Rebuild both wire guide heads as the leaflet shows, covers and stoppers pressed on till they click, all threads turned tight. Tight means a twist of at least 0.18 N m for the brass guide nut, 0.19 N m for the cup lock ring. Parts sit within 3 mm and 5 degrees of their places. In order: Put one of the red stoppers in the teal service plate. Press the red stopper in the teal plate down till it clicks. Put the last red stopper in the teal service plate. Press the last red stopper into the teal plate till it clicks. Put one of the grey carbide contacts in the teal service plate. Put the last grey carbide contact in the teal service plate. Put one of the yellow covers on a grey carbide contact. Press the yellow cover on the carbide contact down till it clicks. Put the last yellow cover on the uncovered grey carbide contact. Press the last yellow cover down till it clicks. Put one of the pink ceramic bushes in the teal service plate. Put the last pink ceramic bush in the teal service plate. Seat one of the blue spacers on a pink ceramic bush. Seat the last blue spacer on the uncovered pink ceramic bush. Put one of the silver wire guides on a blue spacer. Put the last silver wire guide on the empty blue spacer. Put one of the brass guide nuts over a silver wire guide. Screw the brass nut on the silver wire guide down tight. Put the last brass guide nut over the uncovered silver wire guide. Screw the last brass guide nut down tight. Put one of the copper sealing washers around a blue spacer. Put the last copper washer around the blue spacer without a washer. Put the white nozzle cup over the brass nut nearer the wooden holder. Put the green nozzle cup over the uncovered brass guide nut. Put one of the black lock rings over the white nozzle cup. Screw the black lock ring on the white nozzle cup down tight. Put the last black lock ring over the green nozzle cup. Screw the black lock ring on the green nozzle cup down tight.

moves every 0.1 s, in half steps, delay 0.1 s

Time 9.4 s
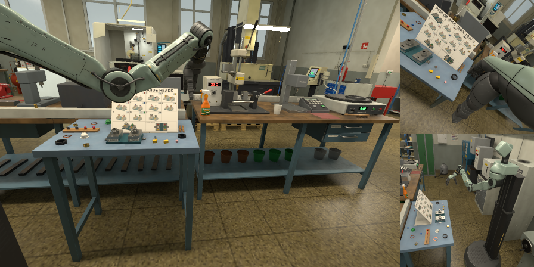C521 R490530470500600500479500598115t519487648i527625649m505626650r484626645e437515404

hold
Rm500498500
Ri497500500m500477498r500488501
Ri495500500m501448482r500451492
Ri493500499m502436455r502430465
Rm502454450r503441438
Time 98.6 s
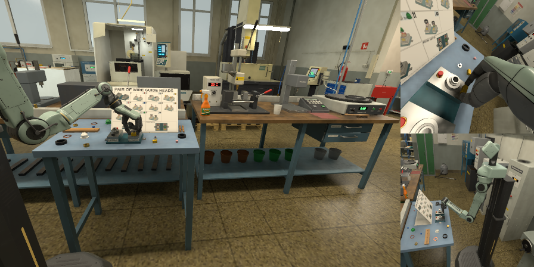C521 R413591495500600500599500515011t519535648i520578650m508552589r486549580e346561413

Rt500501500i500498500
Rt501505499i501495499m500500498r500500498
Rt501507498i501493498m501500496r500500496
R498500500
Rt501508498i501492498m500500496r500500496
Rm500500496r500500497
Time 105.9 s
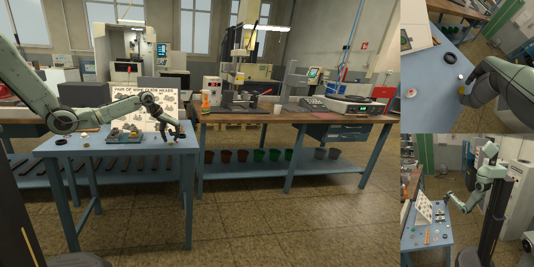C521 R465597491500600500593500538019t519529649i520583650m508552590r486548579e372553423

hold
hold
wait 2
R498510502
R496520504t500503500i500497500
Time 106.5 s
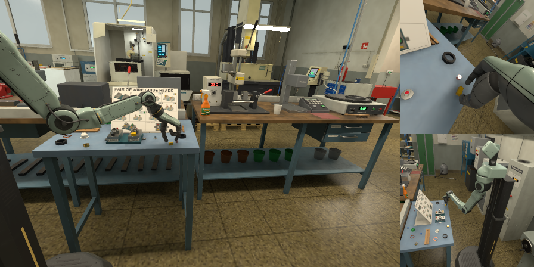C521 R466597491500600500593500537019t519529649i520583650m508552590r486548579e372552423

R496522504t501505499i501495499m500500499
R497520506t500502500i500497500m500501500
R498512504t500501500i500499500m500500501
Rm500500501
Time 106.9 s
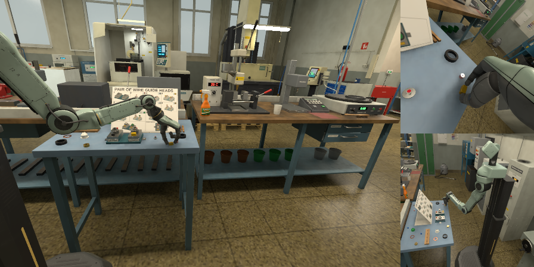C521 R466602492500600500593500537014t519533648i520580650m508552589r486548579e372552423

hold
Rt500502500i500497500
Rt500505500i501494500
Rt500505500i501494500
Rt500505500i501494500
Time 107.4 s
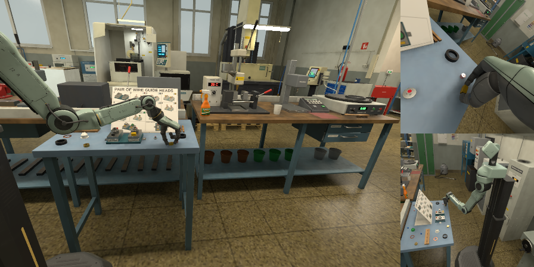C521 R466602492500600500593500537011t519534649i521578650m508552590r486548579e372552423

Rt500503499i500496499m500500499
Rt501507498i501492498m500500496r500501497
Rt501508497i501492497r500500496
Rt501510498i501491498m500500496
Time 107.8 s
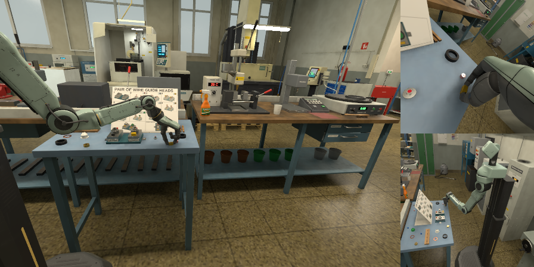C521 R466602492500600500593500537009t519535649i521575651m508553587r486549578e372552423

Rt501510498m500500496r500500497
Ri501491498m500500496r500500497
hold
Rm500500496r500501497
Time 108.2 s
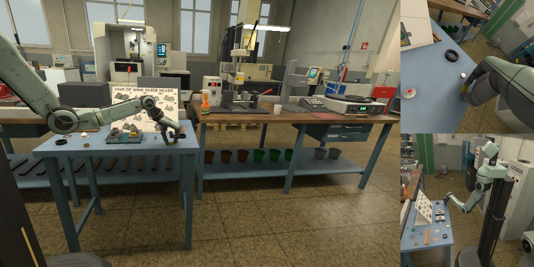C521 R466602492500600500593500537009t520536649i521575651m508553583r486549573e372552423

R500490500
R496476500m500500496r500501497
R486458499
R470446499500502500500m500501497r500501497
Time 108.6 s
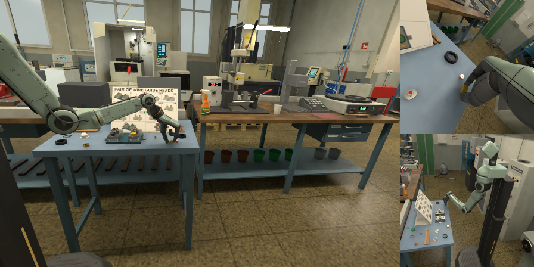C521 R465598492500600500593500537009t520536649i521575651m508553579r486550570e372553423

R440452500500506500500
R411462499500508500500
R397472499498508500500
R397476499498508502500
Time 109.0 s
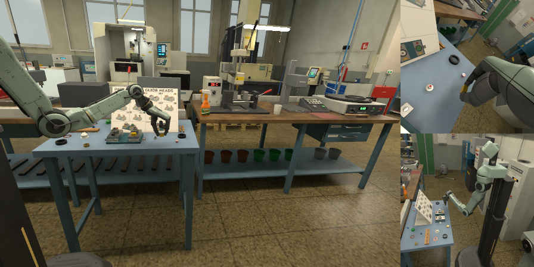C521 R450588491501600501594499533009t520536649i521575651m508554576r486551568e364556421

R397480499498508502500
R395482499498510502500
R393488499498510502500
R393492499498508502500
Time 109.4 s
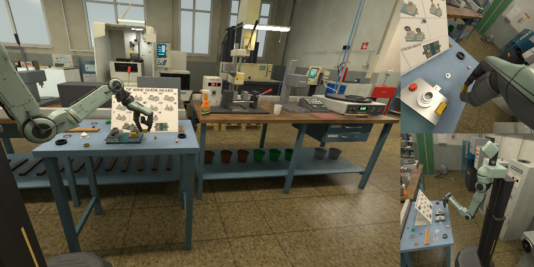C521 R427584491501600500596499526009t520536649i521575651m508554576r486551568e353559415

R391494499500508502500
R391496499500508502500
R393498499498508502500
R400498500498508502500
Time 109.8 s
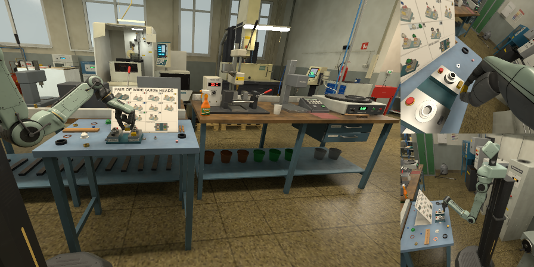C521 R403583491501600501598499520009t520536649i521575651m508554576r486551568e344561409

R413506499498508504500
R434516499498506504500
R462522500
R486522499
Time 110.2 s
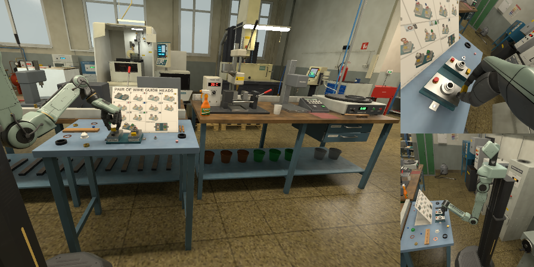C521 R387585491501600500599499515009t520536649i521575651m508554576r486551568e340562405

R498514500500500502500
hold
hold
hold
hold
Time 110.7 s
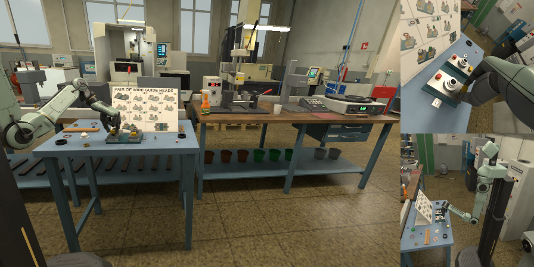C521 R386587491500600500599500515009t520536649i521575651m508554576r486551568e339562404

R498500500500502500500
R498502500500504500500
R498504500
R498504500500502500500
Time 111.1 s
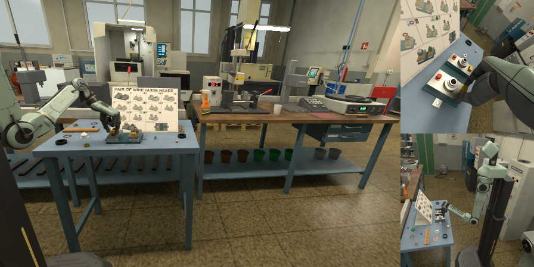C521 R386587491500600500599500513009t520536649i521575651m508554576r486551568e339562404

R502504500
R504506498
R502508498
R500508500
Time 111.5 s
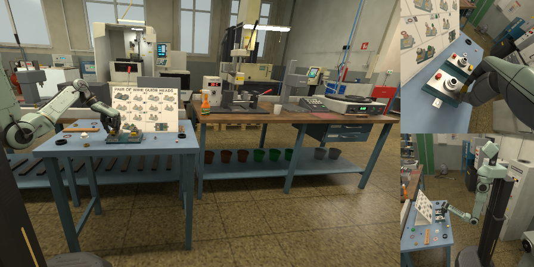C521 R386589490500600500599500513009t520536649i521575651m508554576r486551568e339562404

R498510502
R498510500
hold
hold
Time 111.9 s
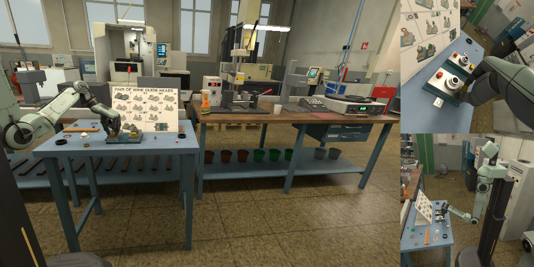C521 R386591491500600500599500513009t520536649i521575651m508554576r486551568e339562403

hold
Rt501504499i501495499
Rt499500500i500499500
Rt500499500i500501500
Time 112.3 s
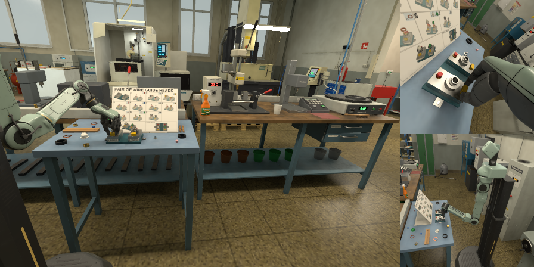C521 R386591491500600500599500513010t520536649i521576651m508554576r486551568e339562403

hold
Rt500499500i500501500
Rt500499500
Rt500495500i499505500m500500501r500500501
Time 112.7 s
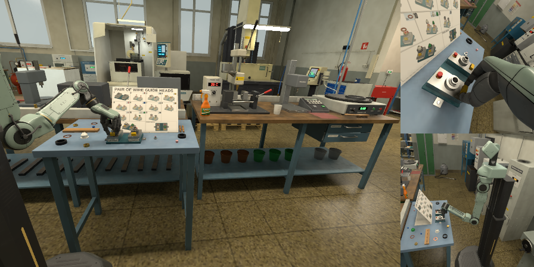C521 R386591491500600500599500513012t519534649i521577651m508554576r486551568e339562403

Rt500494500i499507499m500501504r500498506
Ri499505499m500500506r500499506
Rt500499499i500502499m500496507r500499507
Rm500498507r500499506
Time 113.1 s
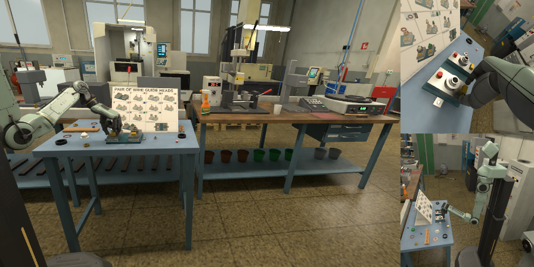C521 R386591490500600500599500513021t519529649i520584650m508554581r486549573e339562403

Rt500501500i500499500m500500506r500499505
Rm499502504
Rm500500503
Rm500500502r500500501
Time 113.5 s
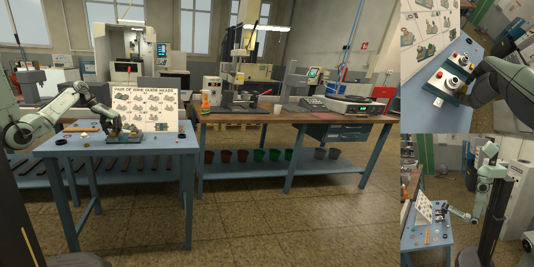C521 R386591490500600500599500513019t519530649i520583650m508552588r486548579e339562403

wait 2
R500492500
R498484500500498500500
R492482499500496500500
R484484498
